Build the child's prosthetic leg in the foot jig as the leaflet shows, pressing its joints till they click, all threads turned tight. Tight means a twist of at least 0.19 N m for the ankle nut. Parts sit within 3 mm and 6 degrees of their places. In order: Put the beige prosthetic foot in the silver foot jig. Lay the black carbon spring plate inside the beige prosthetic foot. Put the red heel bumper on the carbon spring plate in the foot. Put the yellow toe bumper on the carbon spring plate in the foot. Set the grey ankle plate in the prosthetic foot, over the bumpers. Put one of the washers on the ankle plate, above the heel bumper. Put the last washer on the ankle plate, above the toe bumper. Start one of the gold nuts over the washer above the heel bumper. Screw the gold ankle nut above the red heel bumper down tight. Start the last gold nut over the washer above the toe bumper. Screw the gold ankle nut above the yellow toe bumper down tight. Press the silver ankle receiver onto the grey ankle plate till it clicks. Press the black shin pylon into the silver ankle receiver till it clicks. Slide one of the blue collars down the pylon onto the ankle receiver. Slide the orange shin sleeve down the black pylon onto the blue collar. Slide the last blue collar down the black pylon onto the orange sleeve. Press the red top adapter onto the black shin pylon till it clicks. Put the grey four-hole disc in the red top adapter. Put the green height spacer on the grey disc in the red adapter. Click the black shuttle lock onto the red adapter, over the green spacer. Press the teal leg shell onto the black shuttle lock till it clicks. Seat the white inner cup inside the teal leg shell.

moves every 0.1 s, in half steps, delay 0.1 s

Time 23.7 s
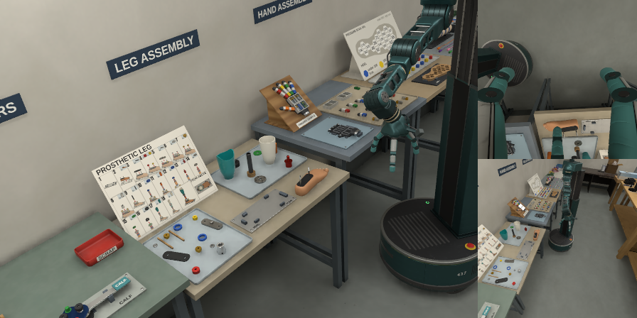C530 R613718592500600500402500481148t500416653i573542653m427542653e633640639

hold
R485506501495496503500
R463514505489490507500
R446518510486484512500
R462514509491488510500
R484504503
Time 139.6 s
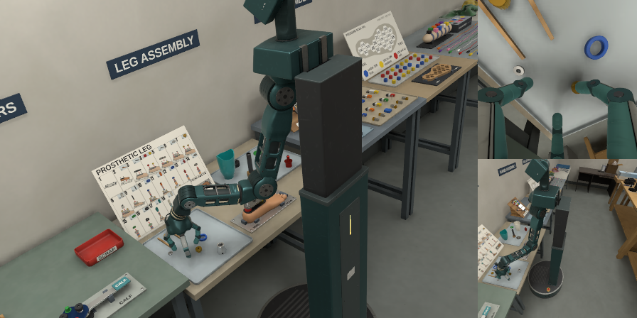C530 R417773562507600498596493473067t500450652i532519644m468519644e494721576

R490500503501500502500t500512492i490494492m510494492
R491500502t500511489i491495497m509495497
R491500502t500512487i495497499m505497499
R492500503t500511492i497498500m503498500
R491502504501500502500t500508496
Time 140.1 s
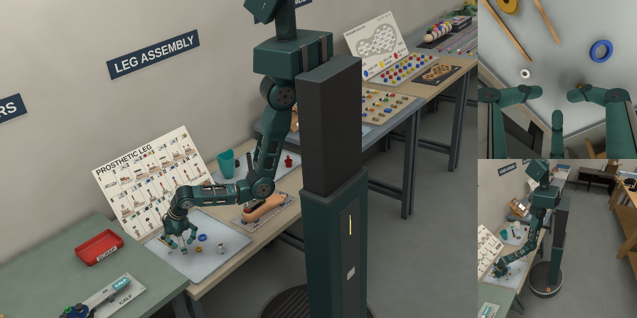C530 R415774563506600498596494473036t500469638i521512636m479512636e492721576

R490502503t500506499
R490500503t500503500
R490500503500500503500t500495501i497498498m503498498
R491500502t500502500i499500500m501500500
R492500503
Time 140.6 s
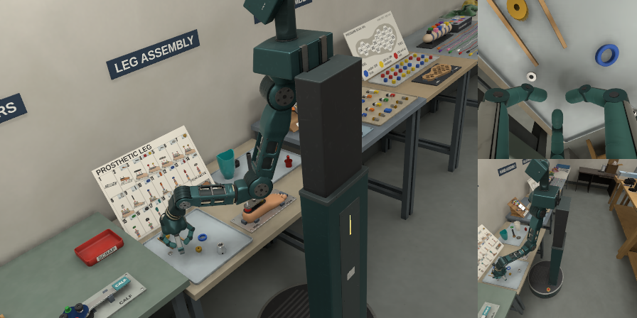C530 R412774563504600499596495473031t500472637i519511636m481511636e490720575

R491500504t500505499i501501501m499501501
R490502503501500502500
R490502503
R490500503
R490500503
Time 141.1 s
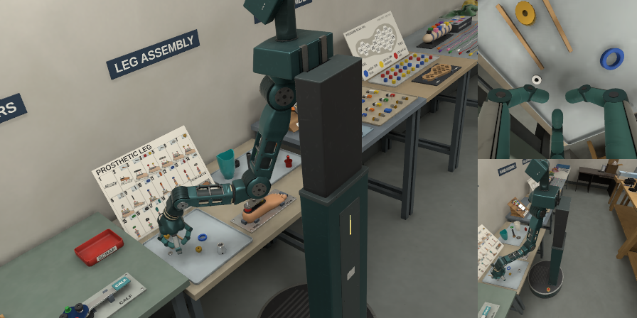C530 R409774564504600499596496473029t500477637i520511637m480511637e488720575

R491500502500500503500
R491500502
R491500504
R490500503
R491500502501500502500
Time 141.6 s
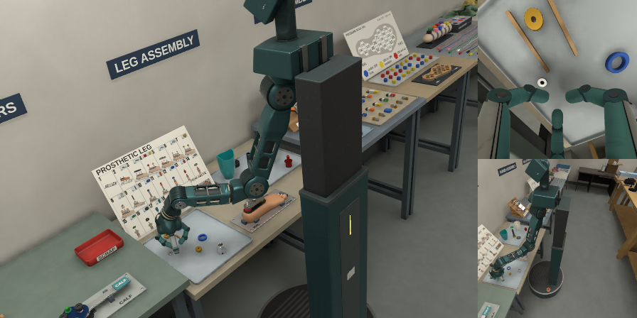C530 R407774565503600499596497473030t500477637i520511637m480511637e486719575

R491500502
R492502503
R492502503
R492500503501500502500
R494500502
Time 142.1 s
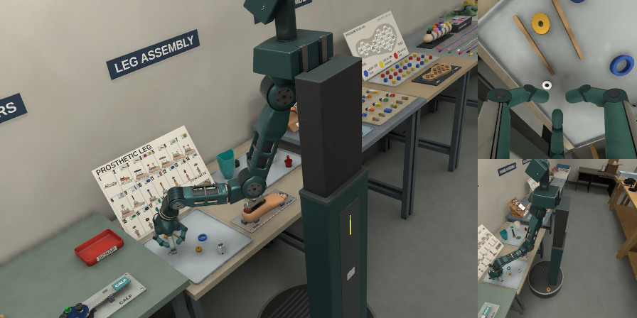C530 R404775566502600500596498473030t500477637i520511637m480511637e485718575

R497500500
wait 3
R498500501
R494500502498500501500
R492500503
R494500502
